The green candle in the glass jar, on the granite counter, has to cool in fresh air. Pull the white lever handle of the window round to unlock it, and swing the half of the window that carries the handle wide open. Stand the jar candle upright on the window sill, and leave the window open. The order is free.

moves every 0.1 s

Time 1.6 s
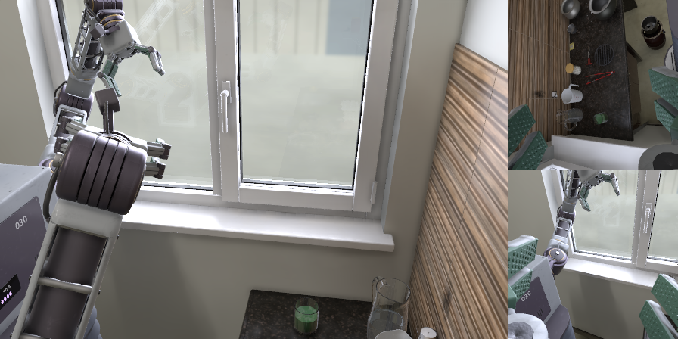C526 R444561402475524594592535516112e419634315 L428564505539577449409542493112e355597575

R498499499 L498499499
L495497497498505500500
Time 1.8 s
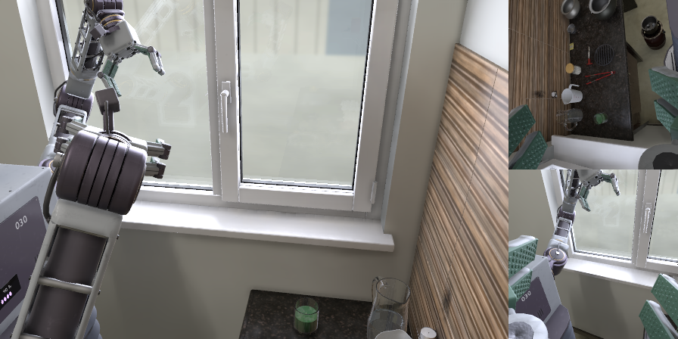C526 R444561402475524594592535516112e419634315 L428564505539577449409541493112e355597575

L491496493494512501500
L489495491490519502500
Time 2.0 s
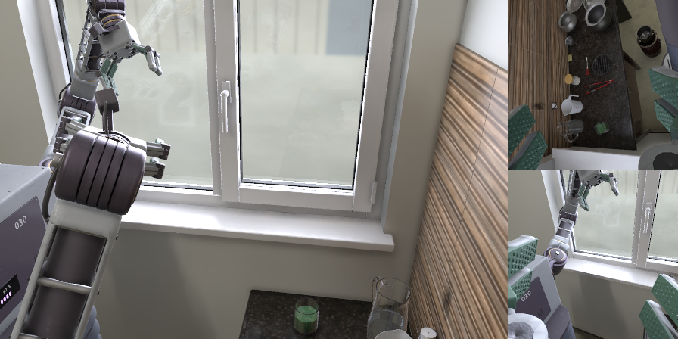C526 R444561402475524594592535516112e419634315 L426563503532574441409541500112e358599576

L488495491486525503500
L487496493483529504500e537528508
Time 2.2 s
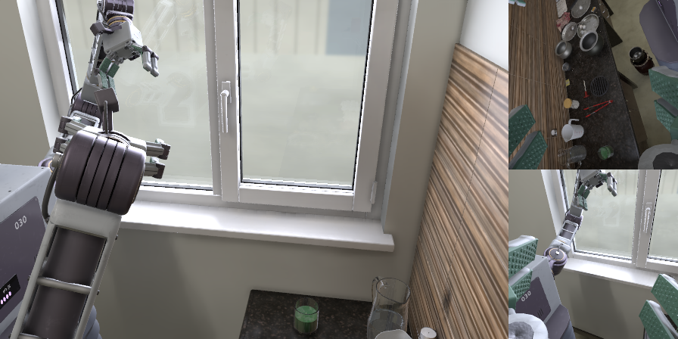C526 R444561402475524594592535516112e419634315 L424562502518567428409539514112e366604578

L488497494481530506500e526523505
L490498495480530508500e521520503
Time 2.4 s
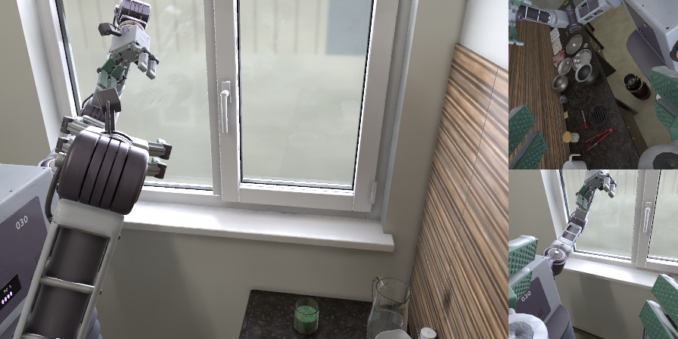C526 R445562403475524594592535516112e419634315 L422562501499557418412538527112e371609579

L491499496480530509500e518517502
L492501497481530510500e520512500
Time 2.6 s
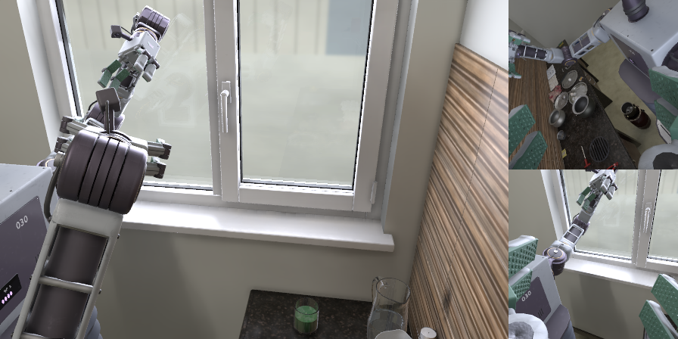C526 R444561403475524594592535516112e419634314 L421562501483547413415537537112e375613580

L493501498482531512500e524511499
L495501499483531513500e535516497
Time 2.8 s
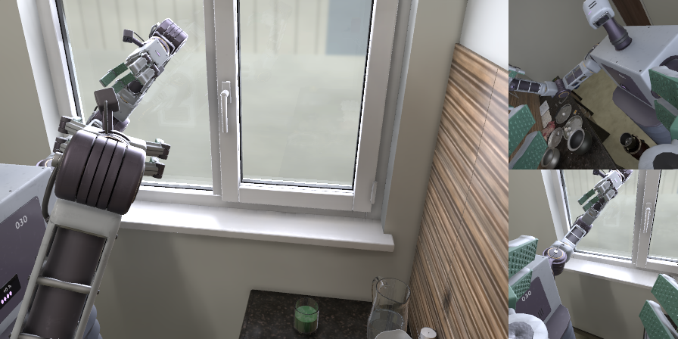C526 R444561402475524594592535516112e419634314 L420562500455529416424536554112e379615580

L497501500484531513500
L497500502485531514500
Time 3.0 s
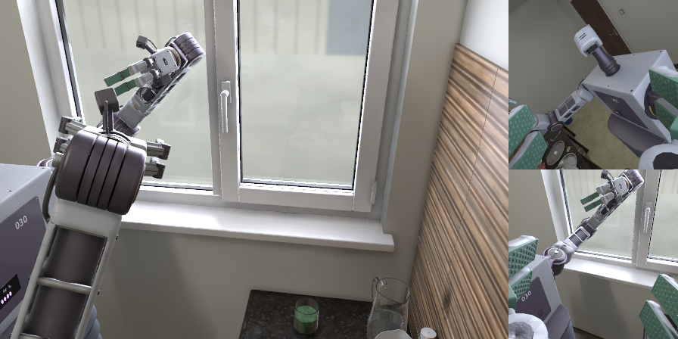C526 R444561402475524594592535516112e419634314 L420563501435515425434537565112e387619579

L497500503487532514500
L496499504488533513500e555534480
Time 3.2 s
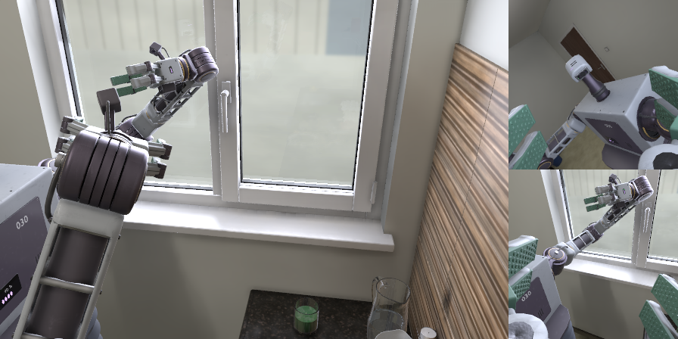C526 R445562403475524594592535516112e419634314 L419563502419501442446537576112e397625576

L497499506490534512500e554531475
L498498508492534511500e550526472
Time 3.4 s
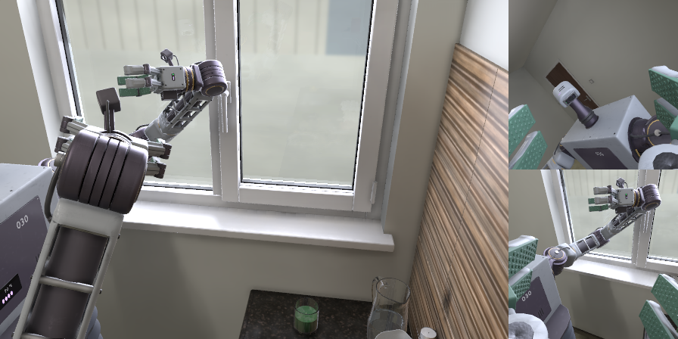C526 R445561402475524594592535516112e419634314 L419563503410493458458539582112e408631572

L500499510493535510500
L501499512494535508500
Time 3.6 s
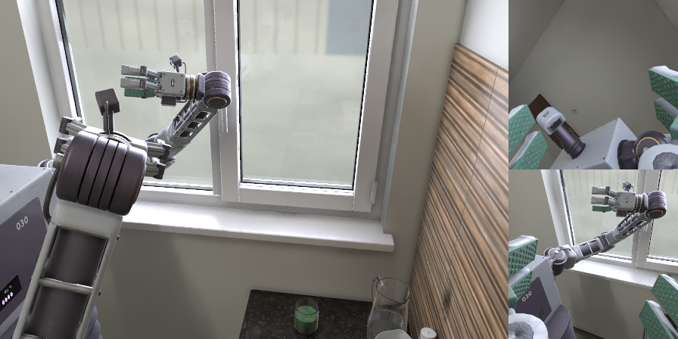C526 R444562402475524594592535516112e419634314 L420563506402483489482541589112e417636566

L504499515495535506500
L507500517496536504500e534515467
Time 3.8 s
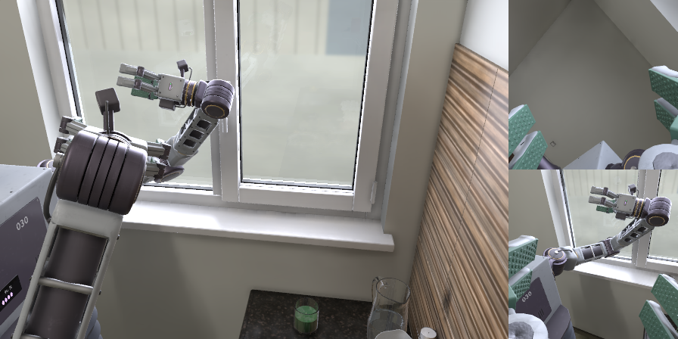C526 R444561402475524594592535516112e419634314 L421563510403479514504544590112e425641559

L510502519497537502500e529512469
L511503519498535500500e528516464
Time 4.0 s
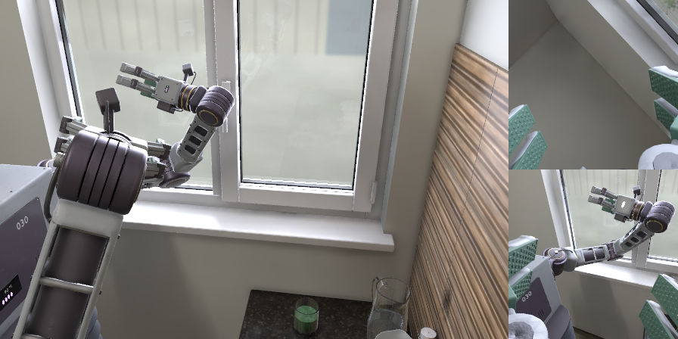C526 R445561402475524594592535516112e419634314 L423563513408478534521546586112e431643553

L513504519498532498500e527523459
L515505518497530496500e525525455
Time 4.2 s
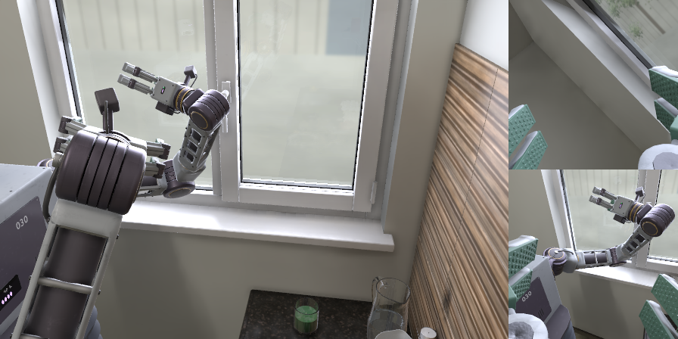C526 R444561402475524594592535516112e419634314 L427564518421481559545547576112e436647545

L519506519496531494500e523525452
L522508520496532493500e519523452
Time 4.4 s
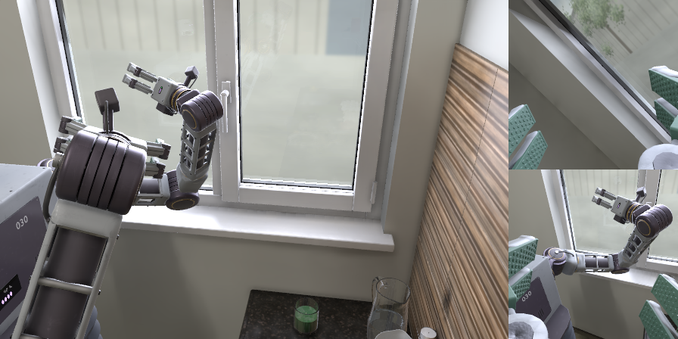C526 R444561402475524594592535516112e419634314 L432566522436486576563547562112e441652535

L526511521495533491500e515522451
L529513522493533488500e512519452
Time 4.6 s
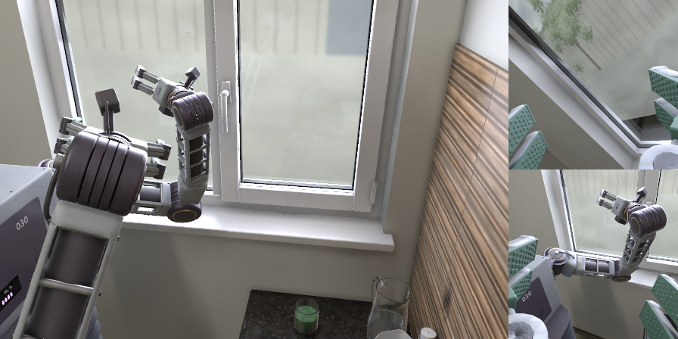C526 R444562402475524594592535516112e419634314 L436568525450491586575545548112e444657525

L532515522491532486500e509516454
L534517521489532485500e506514459
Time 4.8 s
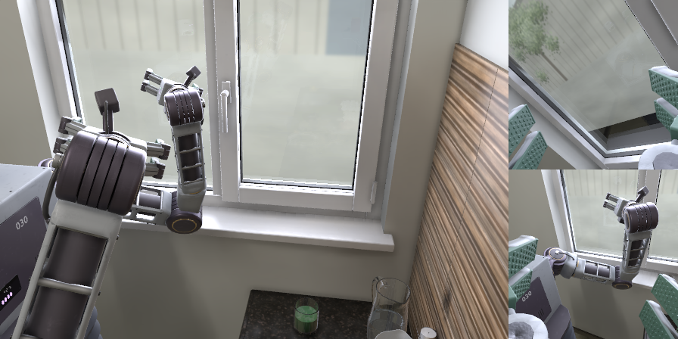C526 R444561402475524594592535516112e419634314 L445572531476504597590538521112e446660516

L535518521487531484500e504511462
L534519520485529483500
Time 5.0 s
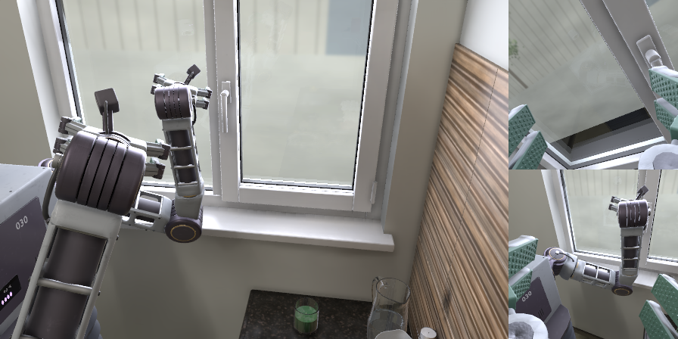C526 R444561402475524594592535516112e419634314 L453576535499515599596528497112e447662508

L530520518484526483500
L525518516485522485500
